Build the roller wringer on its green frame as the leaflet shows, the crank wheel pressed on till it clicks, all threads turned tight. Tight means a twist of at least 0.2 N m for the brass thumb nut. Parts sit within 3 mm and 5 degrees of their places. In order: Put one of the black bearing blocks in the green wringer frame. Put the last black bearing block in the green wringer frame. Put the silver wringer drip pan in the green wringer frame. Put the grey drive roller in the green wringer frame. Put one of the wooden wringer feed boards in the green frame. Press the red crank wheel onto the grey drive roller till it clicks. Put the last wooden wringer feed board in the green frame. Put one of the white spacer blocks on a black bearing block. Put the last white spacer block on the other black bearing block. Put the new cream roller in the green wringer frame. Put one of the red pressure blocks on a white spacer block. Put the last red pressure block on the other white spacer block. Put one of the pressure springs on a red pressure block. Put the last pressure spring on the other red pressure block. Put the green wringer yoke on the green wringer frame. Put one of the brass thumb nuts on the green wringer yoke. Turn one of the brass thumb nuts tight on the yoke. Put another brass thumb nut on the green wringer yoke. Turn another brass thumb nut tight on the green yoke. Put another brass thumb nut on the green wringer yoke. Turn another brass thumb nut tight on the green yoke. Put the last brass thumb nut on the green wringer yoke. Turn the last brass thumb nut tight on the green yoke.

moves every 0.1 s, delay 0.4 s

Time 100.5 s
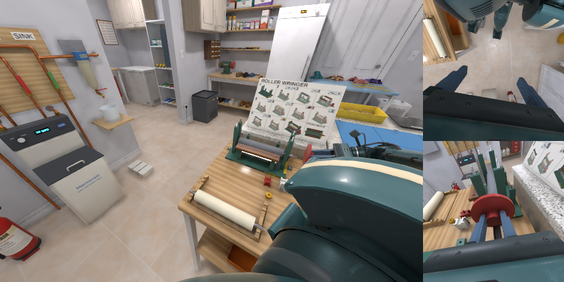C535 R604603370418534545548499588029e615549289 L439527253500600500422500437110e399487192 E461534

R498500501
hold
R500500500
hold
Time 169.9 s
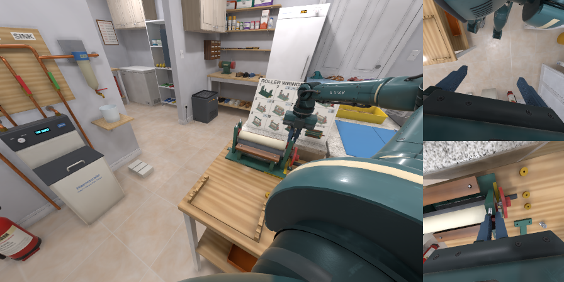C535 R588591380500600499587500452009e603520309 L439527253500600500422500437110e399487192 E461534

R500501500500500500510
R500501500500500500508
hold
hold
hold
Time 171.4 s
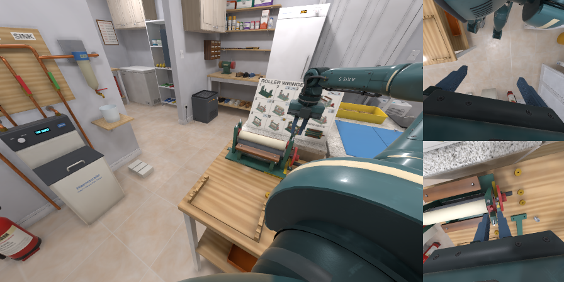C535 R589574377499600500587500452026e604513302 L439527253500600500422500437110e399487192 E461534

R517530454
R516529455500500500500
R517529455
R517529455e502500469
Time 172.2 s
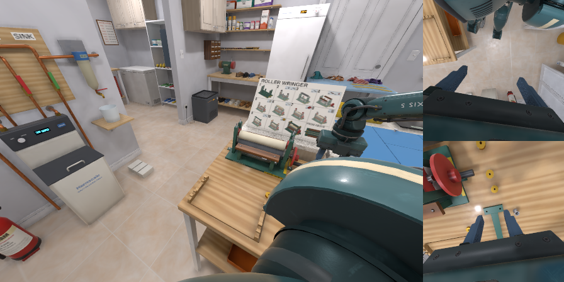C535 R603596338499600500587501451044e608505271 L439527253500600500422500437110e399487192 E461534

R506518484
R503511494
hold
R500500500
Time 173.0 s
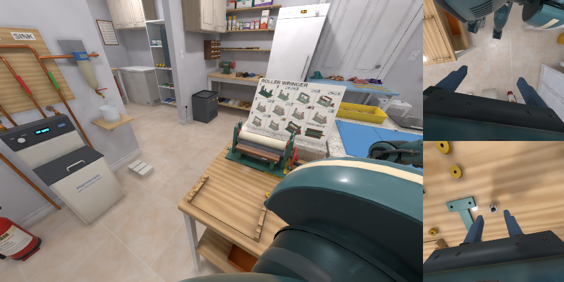C535 R610611318499600500587501451044e609507262 L439527253500600500422500437110e399487192 E461534

R498521500
R498528500500500501500e508514512
R499528500e508516512
R500524499
R500519499
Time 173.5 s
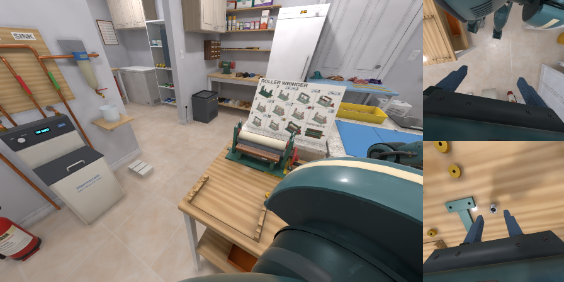C535 R610616318499600500587501451044e610508264 L439527253500600500422500437110e399487192 E461534

R499510500
hold
R500500500
R500500500500500500467
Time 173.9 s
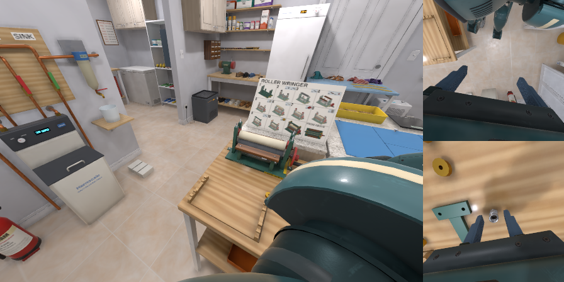C535 R610626318499600500587501451044e612514269 L439527253500600500422500437110e399487192 E461534

hold
hold
hold
hold
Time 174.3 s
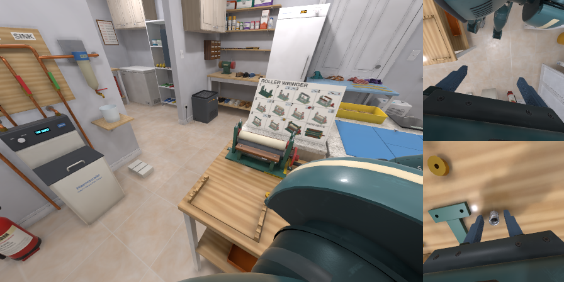C535 R610627318499600500587501451039e613514270 L439527253500600500422500437110e399487192 E461534

hold
hold
hold
R500487501500500500490
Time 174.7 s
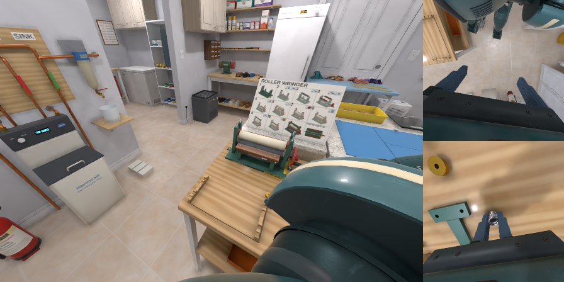C535 R610627318499600500587501451018e613514270 L439527253500600500422500437110e399487192 E461534

R497475504
R487471516
R476474529e498495509
R470477537
R468479539
R468480539
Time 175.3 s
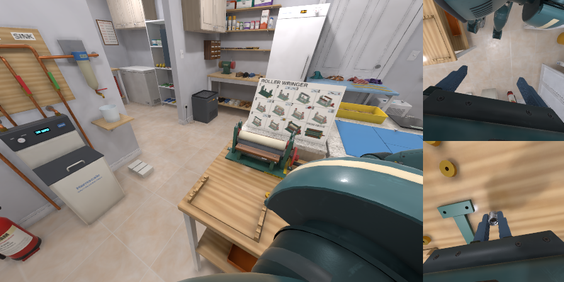C535 R608619321499600501587501451018e611510268 L439527253500600500422500437110e399487192 E461534

R468481539e499506528
R468481539e500511528
R467481540e499513531
R467481539e497514532
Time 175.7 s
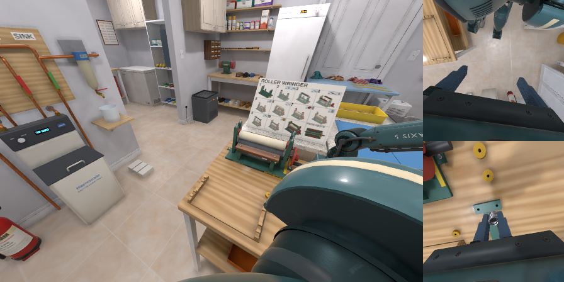C535 R595609337499600500587501451018e610510278 L439527253500600500422500437110e399487192 E461534

R468481539e495517534
R468480539e494521535
R468480539
R469481539
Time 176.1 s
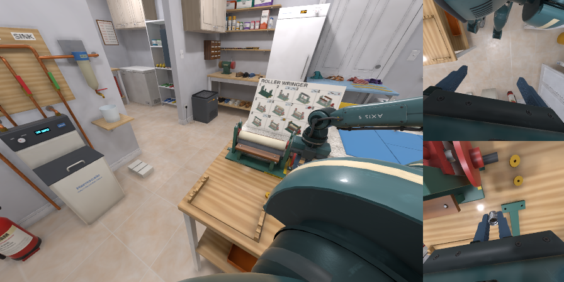C535 R581601353499600500587501451018e609515291 L439527253500600500422500437110e399487192 E461534

R468481540
R468481540501500500500
R469481539
R470481539e458560545
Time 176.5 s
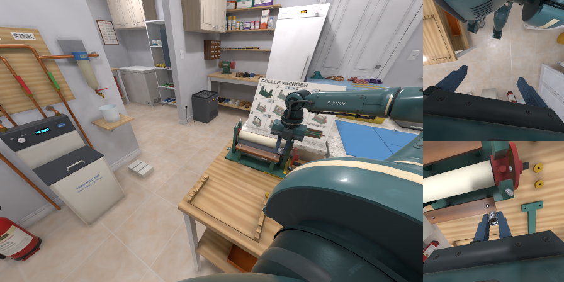C535 R567592370499600500587501451018e606526307 L439527253500600500422500437110e399487192 E461534

R469481539
R467481539500500499500e441522540
R466481540e442497535
R467480540e445482528
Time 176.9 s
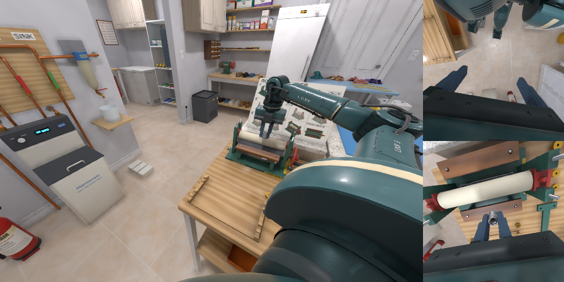C535 R554583387498600500587501452018e593549325 L439527253500600500422500437110e399487192 E461534

R470482538e449474521
R479498528e465482512
R488513517
R497519508
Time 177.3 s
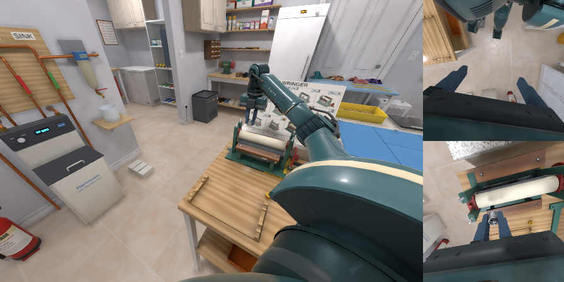C535 R540575403499600498587500452018e568551340 L439527253500600500422500437110e399487192 E461534

R500515503
R501508501
hold
hold
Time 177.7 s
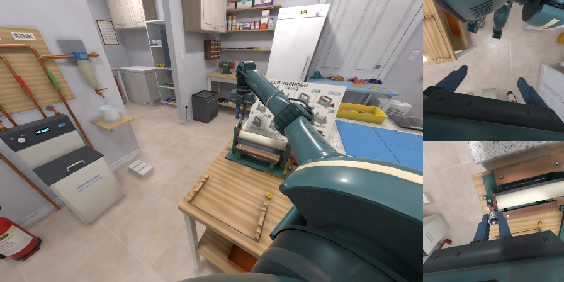C535 R533578411499600499588500452018e558547344 L439527253500600500422500437110e399487192 E461534

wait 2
R500501500
R499503500
R499505500
R499506500
R499506499
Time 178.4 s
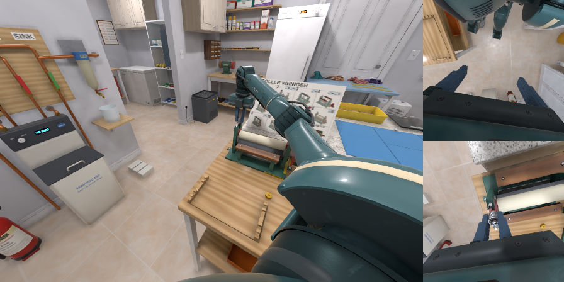C535 R534580411499600500588501452018e559549344 L439527253500600500422500437110e399487192 E461534

R499506499
R500506500
R500506500
R500506500
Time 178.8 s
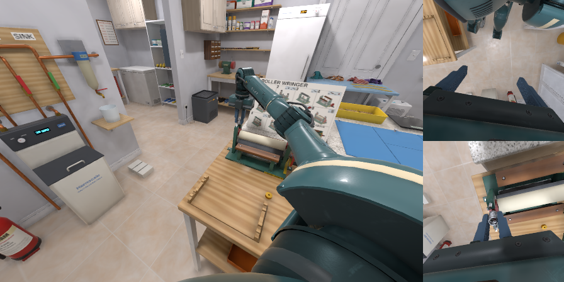C535 R533583411499600500588501452018e559550343 L439527253500600500422500437110e399487192 E461534

R499506500
R499505500
R500505500
R500506500
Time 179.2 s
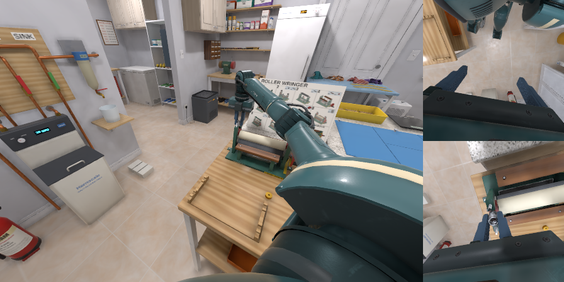C535 R533585411499600500588501452018e560551343 L439527253500600500422500437110e399487192 E461534

R500506500
R500506500
R500505500
R500503500
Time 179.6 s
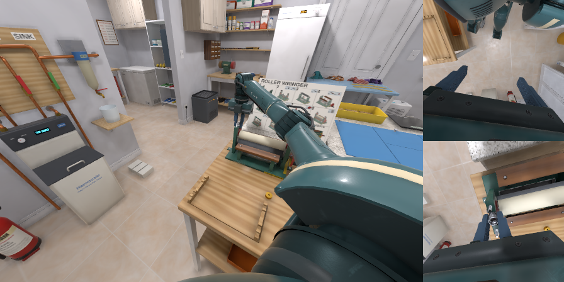C535 R533588411499600500588501452018e560552343 L439527253500600500422500437110e399487192 E461534

hold
R500501500
hold
R500501500500499500513
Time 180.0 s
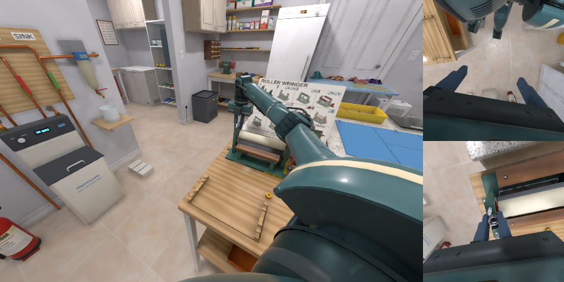C535 R533590411499600500588501452018e561553343 L439527253500600500422500437110e399487192 E461534

hold
hold
hold
hold
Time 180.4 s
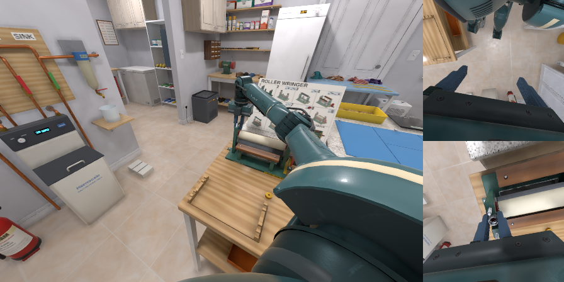C535 R533590411499600500588501452019e561553343 L439527253500600500422500437110e399487192 E461534

hold
R500486500
R501470500
R506457496
R514455490500501499514
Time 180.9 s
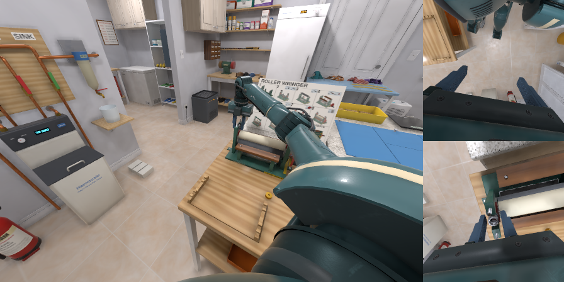C535 R533590411499600500588501452031e561553343 L439527253500600500422500437110e399487192 E461534

R528469481e532489490
R540487472500500500500e550499481
R546500467
R547504465
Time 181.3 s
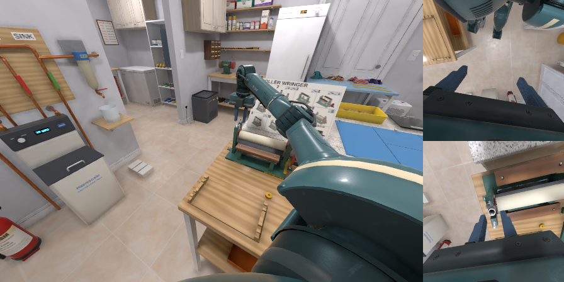C535 R536575409500600500588500452036e561547343 L439527253500600500422500437110e399487192 E461534

R547505465
R547504465
R547504466
R546505466500500500500
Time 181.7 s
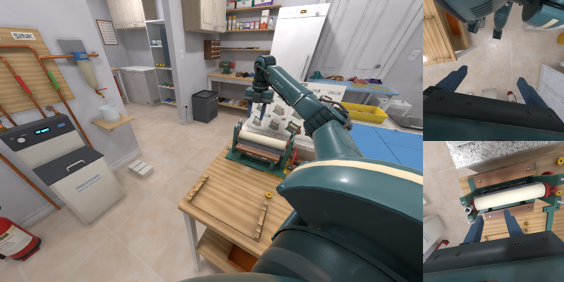C535 R553572396500600501588500452045e583546333 L439527253500600500422500437110e399487192 E461534

R546505466
R546504466
R547504466
R546504467
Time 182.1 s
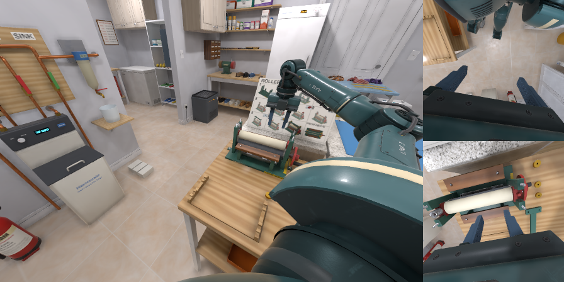C535 R573574382500600501588501452045e603539315 L439527253500600500422500437110e399487192 E461534

R546504467e513489458
R547504466e511494458
R547504466e508495461
R546504466e505495464
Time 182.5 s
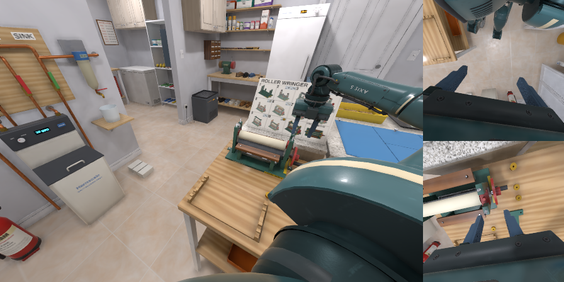C535 R593576367499600501588501452045e612529295 L439527253500600500422500437110e399487192 E461534

R547504466499501499500e504499466
R547504466
R547504466
R547504466
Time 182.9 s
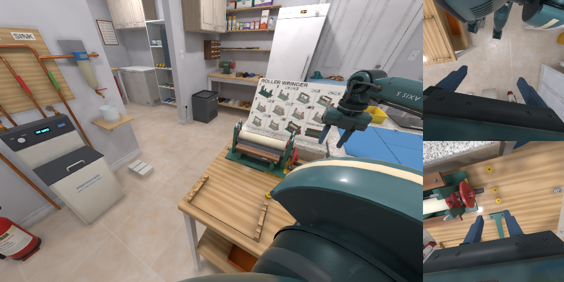C535 R613578353499600501588502452045e616527278 L439527253500600500422500437110e399487192 E461534

R546504467e500505478
R546504466
R547504466
R546505467
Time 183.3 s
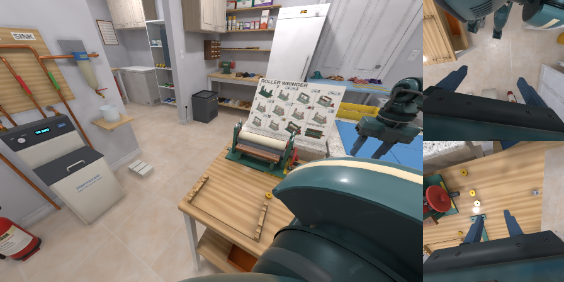C535 R632581339499600501587501451045e617527265 L439528253500600500422500437110e399487192 E461534

R544511468
R540518471e501512495
R528530479e502520496
R516540488
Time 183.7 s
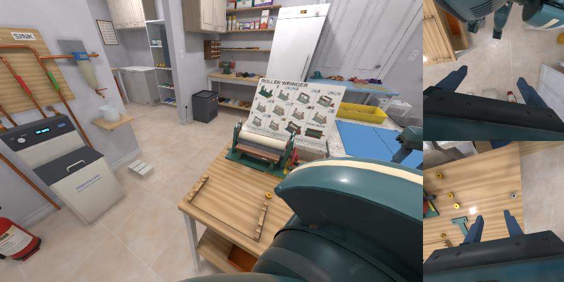C535 R652583325499600501587501451045e617529258 L439527253500600500422500437110e399487192 E461534

R507545496
R502544499
R500536501
R500526501
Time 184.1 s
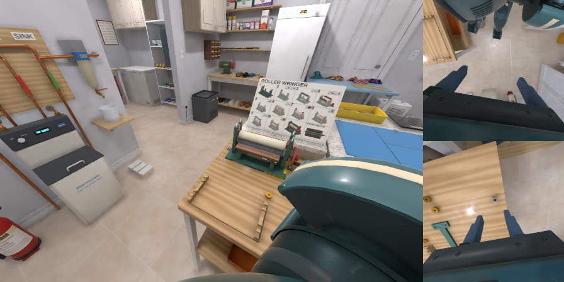C535 R664595316499600501587502451045e617536257 L439527253500600500422500437110e399487192 E461534

R499513500
hold
R500500500
hold
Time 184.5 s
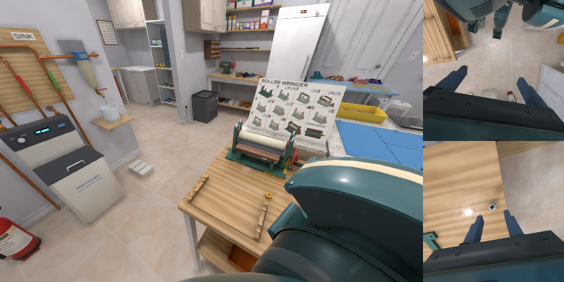C535 R665610316499600501587501451045e618543258 L439527253500600500422500437110e399487192 E461534

hold
hold
R499510501
R499522501
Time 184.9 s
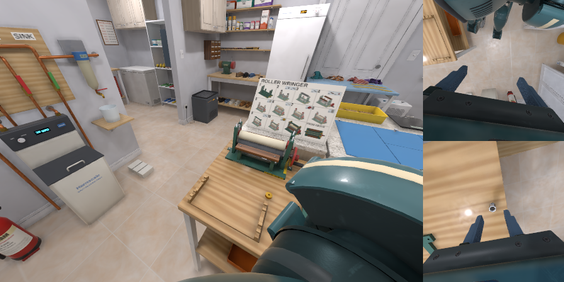C535 R665611315499600501587501451045e618543258 L439527253500600500422500437110e399487192 E461534

R499529501e501518505
R500528501
R499524500
R500519500499499500500
R499511500
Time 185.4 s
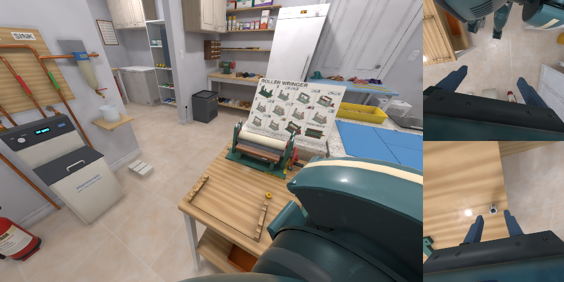C535 R664617316499600501587501451045e618547259 L439527253500600500422500437110e399487192 E461534

R500503501500500500500
R500500499
R500500500500500500467
R500500500500500500500
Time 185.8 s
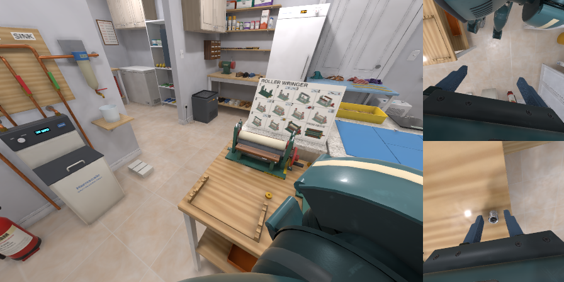C535 R664627316499600500588501452045e618552261 L439527253500600500422500437110e399487192 E461534

hold
hold
hold
hold
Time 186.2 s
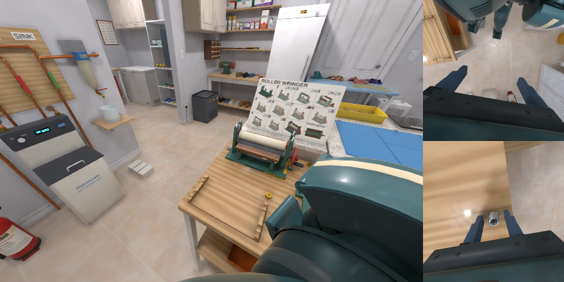C535 R664627316499600500587501452035e618552261 L439527253500600500422500437110e399487192 E461534

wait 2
R499486501500500500490
R495473504
R483468514
R471471524e501484501
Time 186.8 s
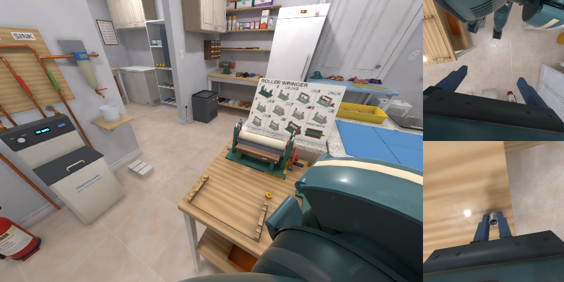C535 R664627316499600500587501451018e618552261 L439527253500600500422500437110e399487192 E461534

R464474531e502489504
R462476533
R461477533
R460476533
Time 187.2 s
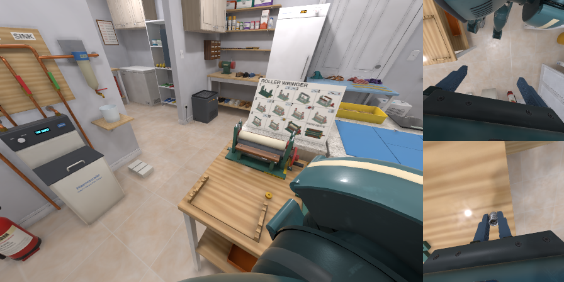C535 R659617320499600500587501451018e618545260 L439527253500600500422500437110e399486192 E461534

R461477532e500491516
R461477533e500496520
R461477533
R461476533
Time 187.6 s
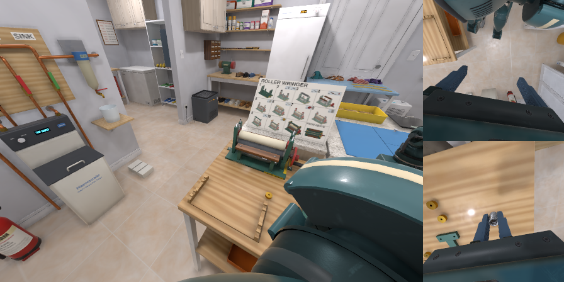C535 R643606333500600500587500451018e618539264 L439527253500600500422500437110e399487192 E461534

R461477533
R461477533e496499530
R461477532
R461476533
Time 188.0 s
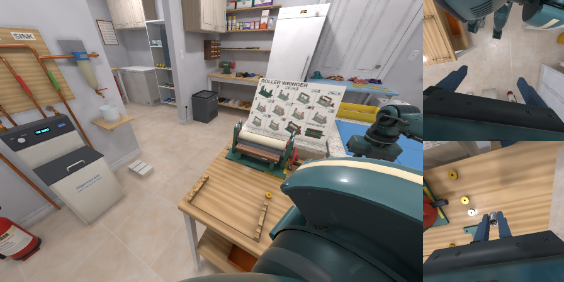C535 R627596347499600499587500451018e618537274 L439527253500600500422500437110e399487192 E461534

R461477533500501500500
R461477533
R461477533e484508541
R463480531
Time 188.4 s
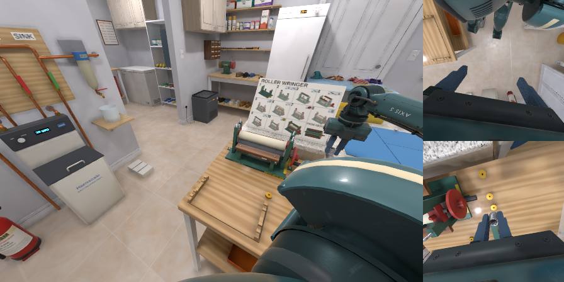C535 R610586361499600499587500451018e615536288 L439527253500600500422500437110e399487192 E461534

R472496523
R483513514
R493519506
R498516502
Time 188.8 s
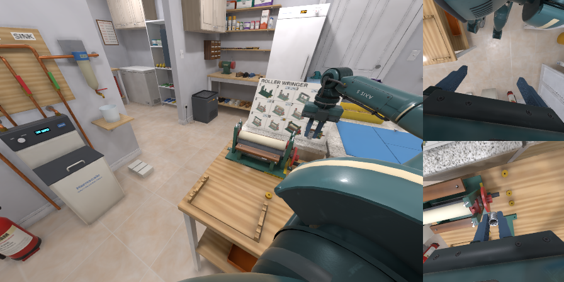C535 R594576374500600499587500451018e609538305 L439527253500600500422500437110e399487192 E461534

R500509500
hold
hold
hold
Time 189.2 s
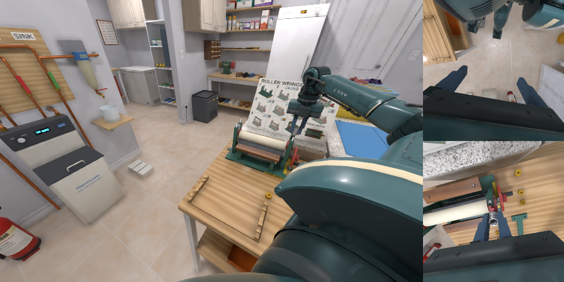C535 R587580380500600499587500451018e607539309 L439527253500600500422500437110e399487192 E461534

hold
R500501500
R500503500500500501500
R500505500
R500506499
R500506499
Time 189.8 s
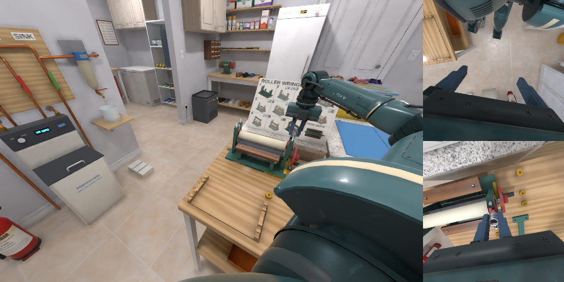C535 R588581380500600499587500451018e607539309 L439527253500600500422500437110e399487192 E461534

R500506500
R500506500500499500500
R500506500
R500506500
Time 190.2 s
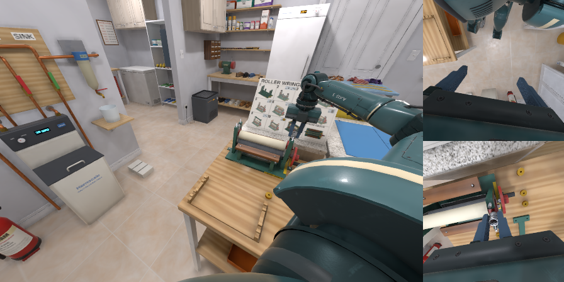C535 R588584380499600499587501451018e607539308 L439527253500600500422500437110e399487192 E461534

R499506500
R499506500
R500505500
R500505500
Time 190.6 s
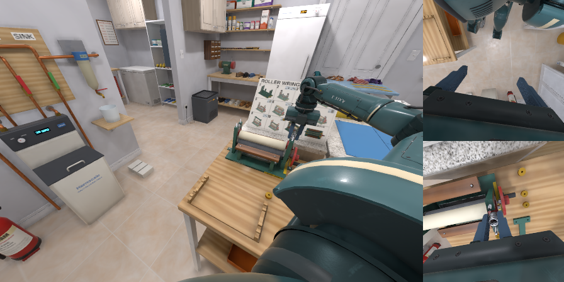C535 R588586380499600499587501452018e607538308 L439527253500600500422500437110e399487192 E461534

R500506500
R500506500
R500505500
hold
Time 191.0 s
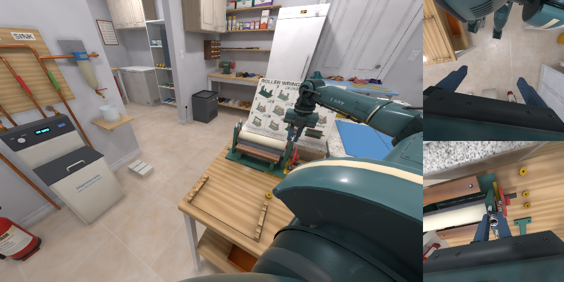C535 R587589380499600499587501451018e607538308 L439527253500600500422500437110e399487192 E461534

hold
R500501500500500500513
hold
hold
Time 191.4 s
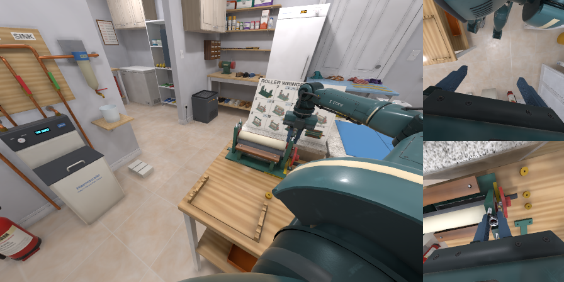C535 R587591380499600499587501451018e608538308 L439527253500600500422500437110e399487192 E461534

hold
hold
hold
R500490500
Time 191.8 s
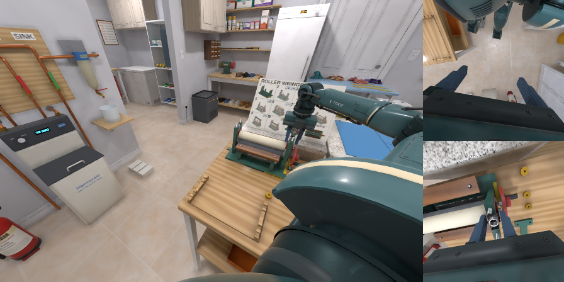C535 R587591380499600499587501451031e608538308 L439527253500600500422500437110e399487192 E461534

R500480500
R500472500
R500471501
R500475501
R500482500
R501491500
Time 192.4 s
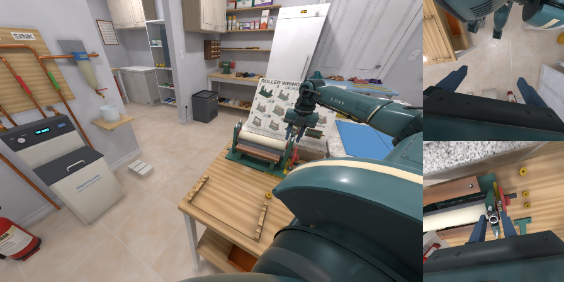C535 R587586380499600499587501451031e607538308 L439527253500600500422500437110e399487192 E461534

R500497500
hold
hold
B501501500
